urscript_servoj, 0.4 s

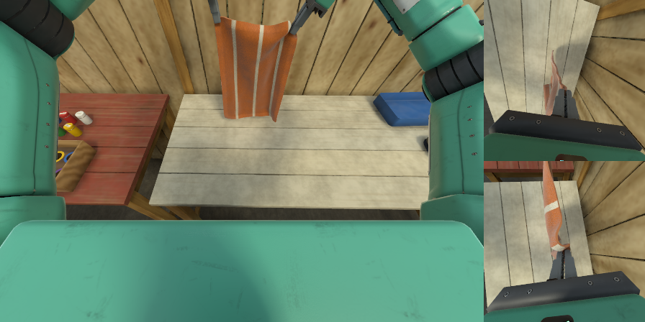R joints 95 30 -67 68 -85 90 -53, 756 -167 1226, 21 40 -89, 97 -1 23, 4. L joints 109 16 -88 58 99 -91 -47, 759 76 1253, 22 -14 -96, 97 0 23, 3. Torso joints 662. Base. Head 0 58. Camera 126 0 1438, 53 0 -85, 0 -100 0
servoj([1.6593, 0.5290, -1.1760, 1.1794, -1.4808, 1.5686, -0.9252]) # right
rq_move(246) # right
servoj([1.9094, 0.2787, -1.5346, 1.0182, 1.7279, -1.5808, -0.8249]) # left
rq_move(249) # left
set_torso([0.662])
set_base([0.000, 0.000, 0.0000])
set_head([0.0004, 1.0106])

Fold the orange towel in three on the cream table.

servoj([1.6140, 0.5598, -1.1826, 1.2458, -1.4855, 1.5404, -0.8992]) # right
rq_move(255) # right
servoj([1.8865, 0.3129, -1.5643, 1.1003, 1.7334, -1.5439, -0.7802]) # left
set_torso([0.661])
set_base([0.000, 0.000, 0.0001])
set_head([-0.0005, 1.0092])
